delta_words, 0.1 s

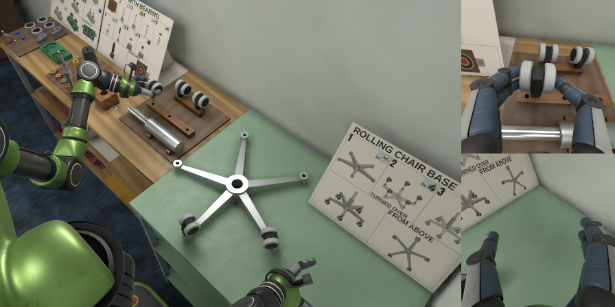R 202 889 282, 81 57 12, 15 0 -99, 126, tips 0 -75 146, 12 74 147, -12 74 147. L -299 907 1032, 58 57 58, 71 0 -70, 43, tips 0 29 145, 12 -31 147, -12 -31 147. Base. Camera 1033, -1 78 62, 100 1 0

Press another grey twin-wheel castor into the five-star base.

R right 0 tipaway 0i500500500m500500500 L right 27 up 10 near 55 cw 3 tipright 1 close 15t500474490i500524493m500524493 B500500500
